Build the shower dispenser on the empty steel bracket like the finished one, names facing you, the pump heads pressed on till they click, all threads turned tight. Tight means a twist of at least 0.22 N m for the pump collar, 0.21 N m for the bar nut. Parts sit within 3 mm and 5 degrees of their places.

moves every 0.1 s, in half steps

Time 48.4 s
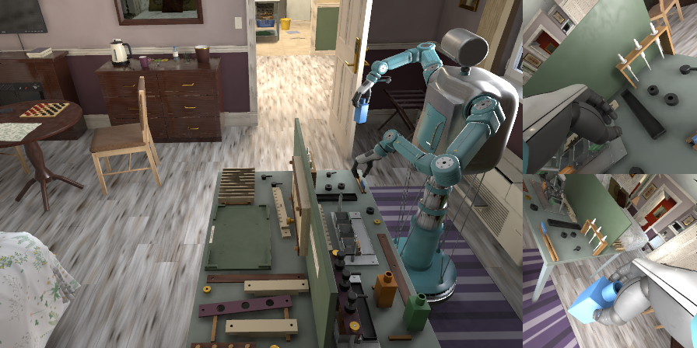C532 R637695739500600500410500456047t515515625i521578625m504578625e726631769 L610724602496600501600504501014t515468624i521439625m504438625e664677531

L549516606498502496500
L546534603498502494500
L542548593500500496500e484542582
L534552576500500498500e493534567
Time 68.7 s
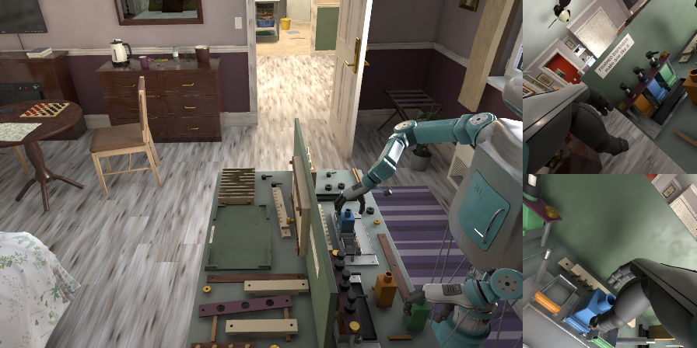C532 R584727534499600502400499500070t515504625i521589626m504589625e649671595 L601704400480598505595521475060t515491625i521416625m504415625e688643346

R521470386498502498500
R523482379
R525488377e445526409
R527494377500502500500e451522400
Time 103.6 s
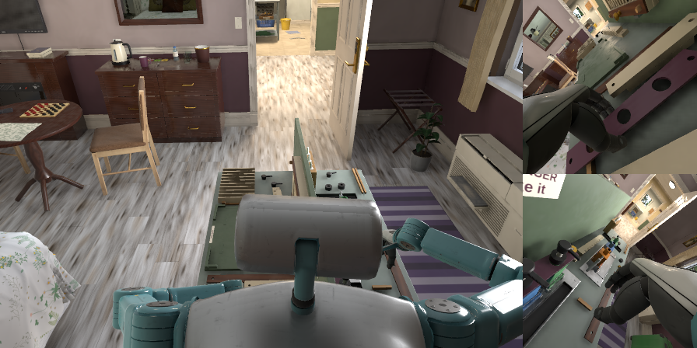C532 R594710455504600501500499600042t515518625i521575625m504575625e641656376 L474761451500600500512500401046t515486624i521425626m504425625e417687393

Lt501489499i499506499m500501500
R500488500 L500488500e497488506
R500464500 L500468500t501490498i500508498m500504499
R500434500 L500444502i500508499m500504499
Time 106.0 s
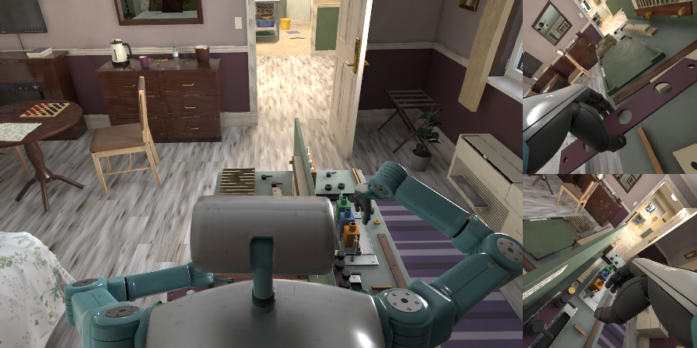C532 R566671462504600501492499600042t515518625i521575625m504575625e622645389 L447739448500600500520500402044t515484624i521426626m504425625e392677390

B503560537
B503563539
B503562539
B503558536
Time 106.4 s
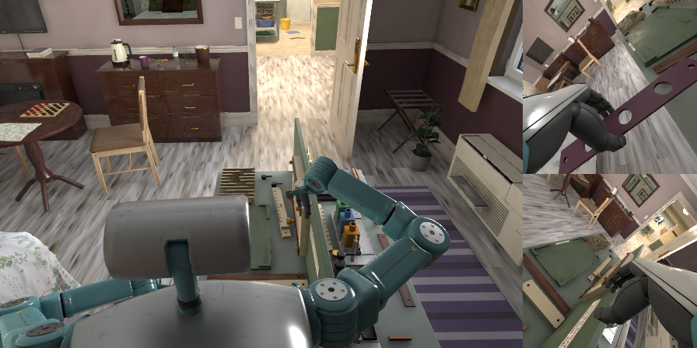C532 R528670468504600502482499598042t515518625i521575625m504575625e588645402 L411739442500600500530500405044t515484624i521426626m504425625e359677376

B503552532
B503543527
B502532521
B501520513
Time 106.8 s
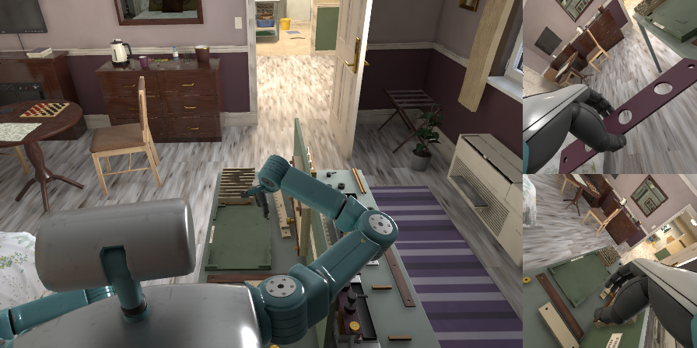C532 R497670470504600502474499596042t515518625i521575625m504575625e562645409 L382739433500600500538500408044t515484624i521426626m504425625e336677364

B501508505
hold
hold
hold
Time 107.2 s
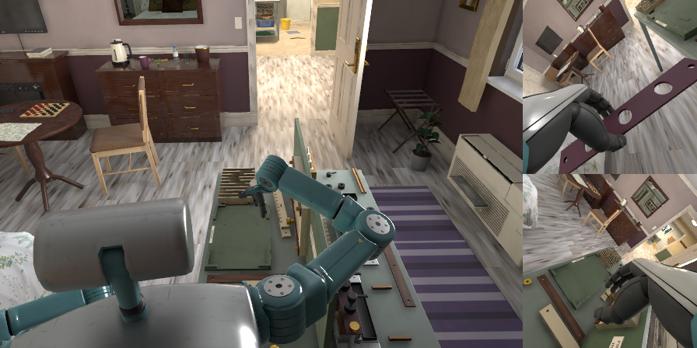C532 R495671470504600502473499596042t515518625i521575625m504575625e560645410 L380739433500600500539500408044t515484624i521426626m504425625e334677363

hold
hold
hold
hold
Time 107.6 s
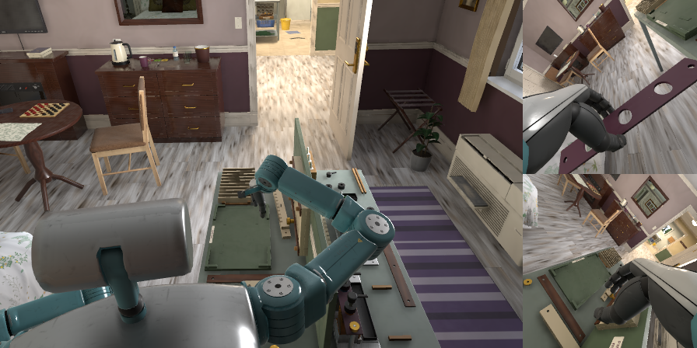C532 R494671470504600502473499596042t515518625i521575625m504575625e560645410 L380739433500600500539500408044t515484624i521426626m504425625e334677363

R472500499500492500500 Lt500490499
R437500499500482502500
R405500499498472502500
R384500500498466502500
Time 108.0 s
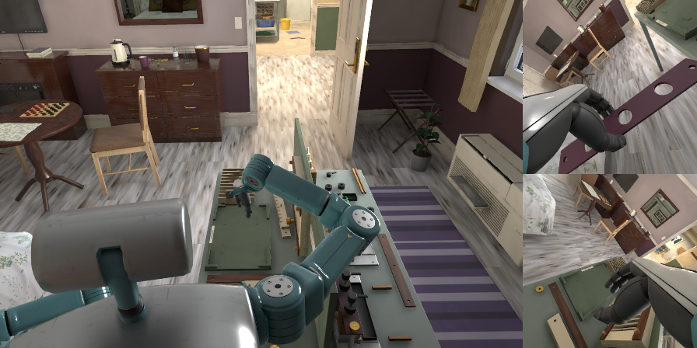C532 R483671470503600502461499592042t515518625i521575625m504575625e553646416 L380739432500600500539500408044t515484624i521426626m504425625e334677363

R374502500498464502500
R376510500497464504500
R403548499499472504500e446520527
R437590499500480502500
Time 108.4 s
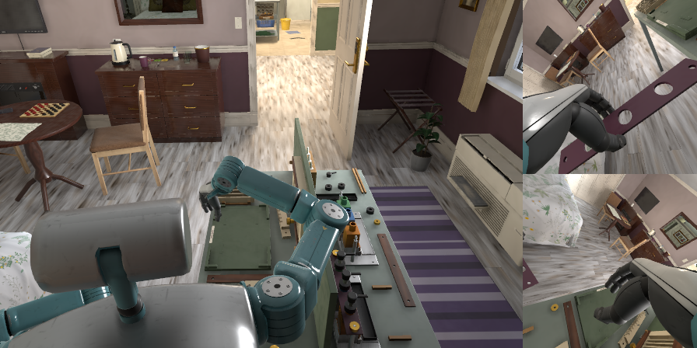C532 R458675470501600501440500580042t515518625i521575625m504575625e537649426 L380739432500600500539500408044t515484624i521426626m504425625e334677363

R464618500500488502500
R476626500500492502500
R480628498500494502500
R480628498500494500500
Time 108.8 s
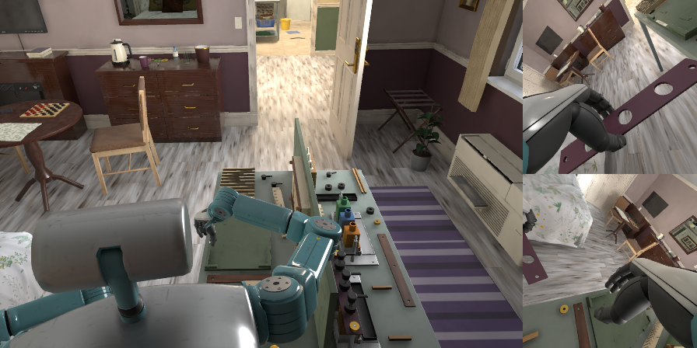C532 R451700470500600500434500575042t515518625i521575625m504575625e534661424 L380739432500600500539500408044t515484624i521426626m504425625e334677363

R480628500502494500500
R480628500502494500500e478552488
R480628498500494502500e473550489
R480626498500494502500e468550488
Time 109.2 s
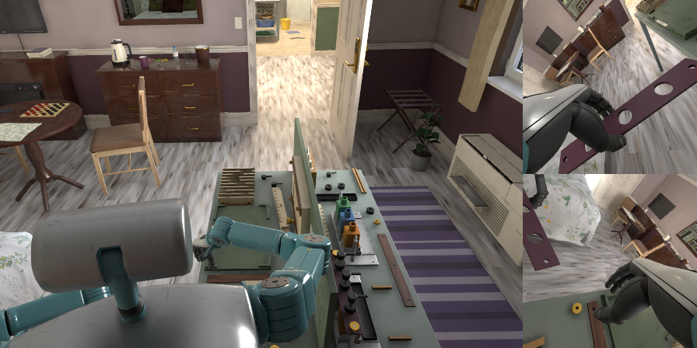C532 R446732470500600500430500572042t515518625i521575625m504575625e529672422 L380739432500600500539500408044t515484624i521426626m504425625e334677363

R482614501
R486594500500496500500
R492564499
R496540499
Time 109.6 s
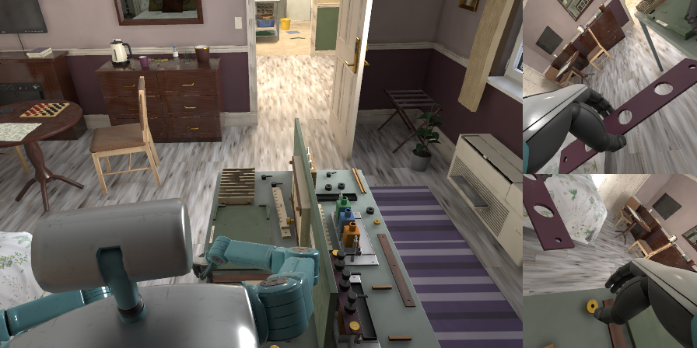C532 R443749469500600499429500570042t515518625i521575625m504575625e523681420 L380739432500600500539500408044t515484624i521426626m504425625e334677363

R498520502
R500512500
hold
hold
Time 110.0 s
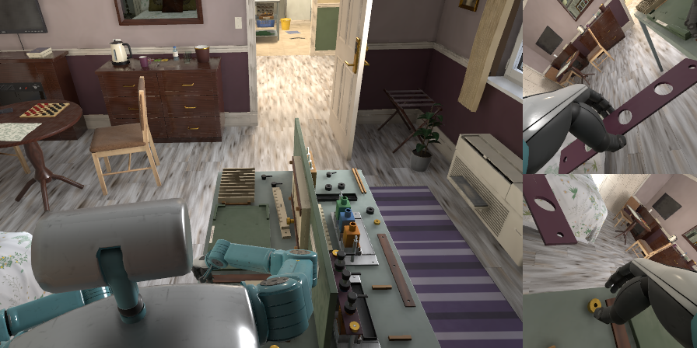C532 R443751469500600500429500570042t515518625i521575625m504575625e521682419 L380739432500600500539500408044t515484624i521426626m504425625e334677363

hold
hold
R502518500
R504536501502500500500
R502544500
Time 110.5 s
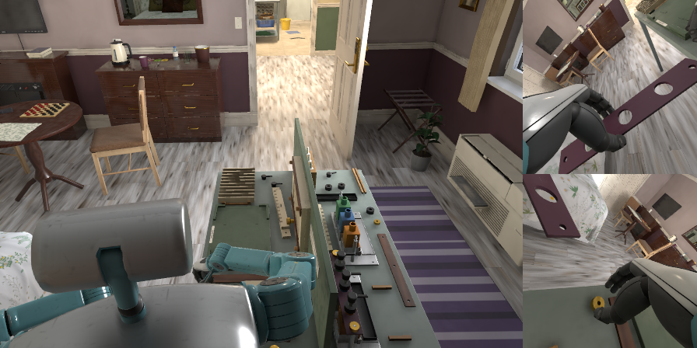C532 R444755470500600500429500570042t515518625i521575625m504575625e520684418 L380739432500600500539500408044t515484624i521426626m504425625e334677363

R502540500
R500530500
R500518500
R502510500
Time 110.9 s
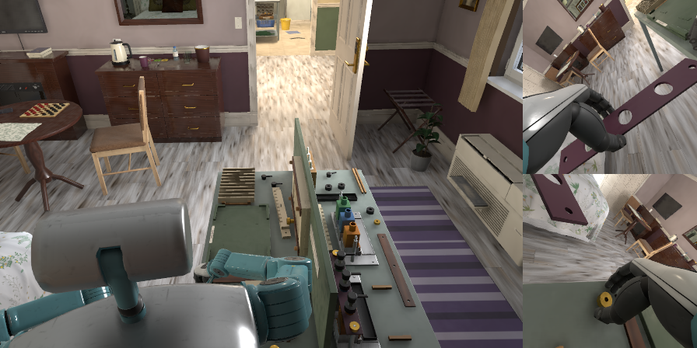C532 R444762470500600500429500570042t515518625i521575625m504575625e518686417 L380739432500600500539500408044t515484624i521426626m504425625e334677363

R500506500
R500504500
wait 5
Rt500500499
hold
hold
hold
Rt500502500i500498500m500498500
Rt500504501i500496500m500495500
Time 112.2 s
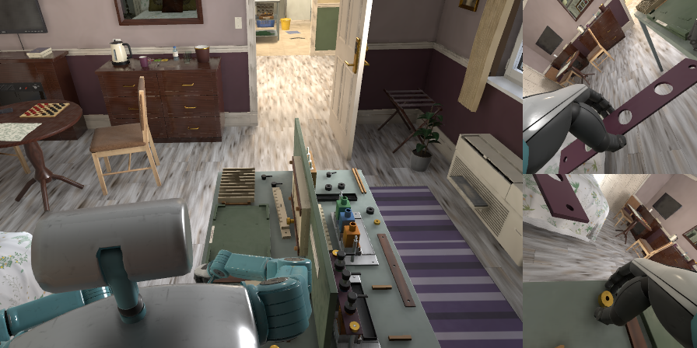C532 R444763470500600500429500570041t515519624i521575625m504575625e518687417 L380739432500600500539500408044t515484624i521426626m504425625e334677363

Ri500496500
Rt500504500i500496500m500495500
Rt500505500i500496500m500495500
Rt500505500i500496500m500495500
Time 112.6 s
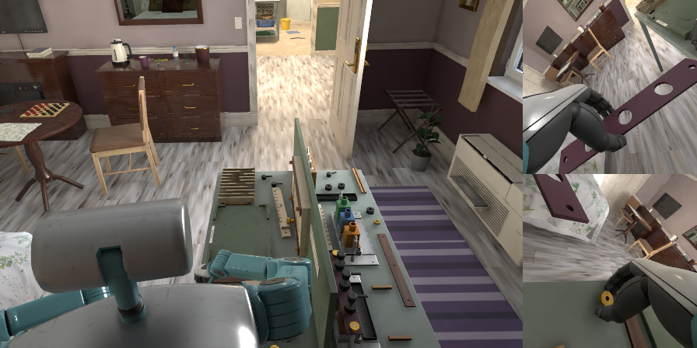C532 R444763470500600500429500570031t515523624i521570625m504569625e518687417 L380739432500600500539500408044t515484624i521426626m504425625e334677363

Rt500504500i500496500m500495500
Rt500505500i500496500m500495500
Rt500505500i500496500m500495500
Rt500502500i500496500m500495500
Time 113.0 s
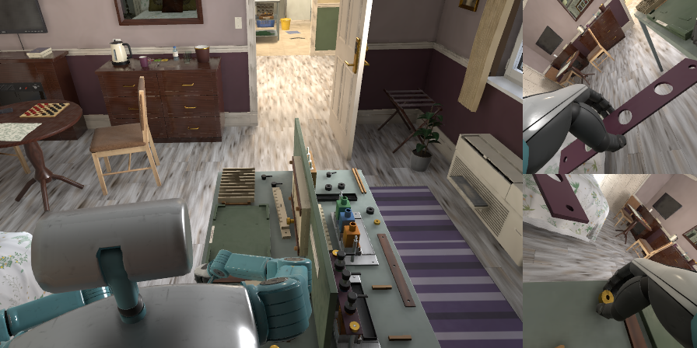C532 R444762470500600500429500570023t515526625i521566625m504564625e518687417 L380739432500600500539500408044t515484624i521426626m504425625e334677363

Rt500500499i500495500m500501500
Rt500505499i500499500m500499499
Rt501510498i500498499m500498499
Rt501513497i500496498m500496498
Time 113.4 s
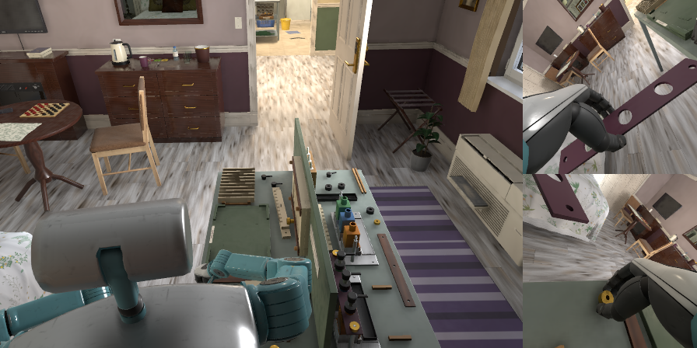C532 R444762470500600500429500570022t515527625i521564626m504563625e518687417 L380739432500600500539500408044t515484624i521426626m504425625e334677363

R500496500t501510498i500496499m500497499 L500496500500502500500
R500474500i500495499m500496499 L502478498500510500500
R500442502 L503452494500522500500
R502408500i499494498e533460520 L505424493500536500500
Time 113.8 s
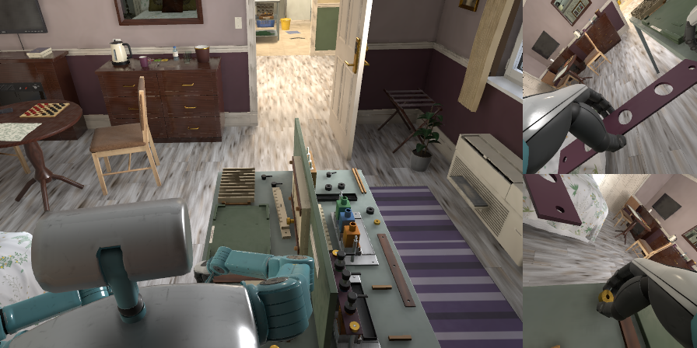C532 R444759470500600501429500570020t515529624i521565626m504563626e520685418 L380735432500600500534500406044t515484624i521426626m504425625e332674362

R500386498e537448523 L508404491500546500500t502490499
R500376500t500509498m500496498 L508394491500550500500
R500374500 L508392489500550498500
R500372500t500510498 L508392489498550498500
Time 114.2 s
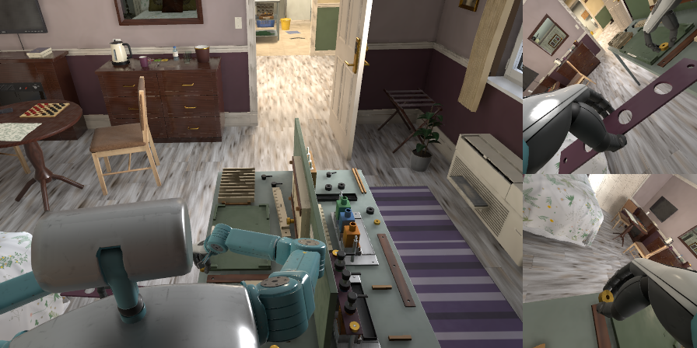C532 R444731470500600501429499570020t515528625i521564625m504562625e527674422 L382712430500600500497500400044t516484624i521426626m504425625e324661358

R500372500 L508390491498552500500e478434488
R500374500 L510390492500552500500e485436493
R500374498 L510396492500550500500
R500374498 L507412493500542500500
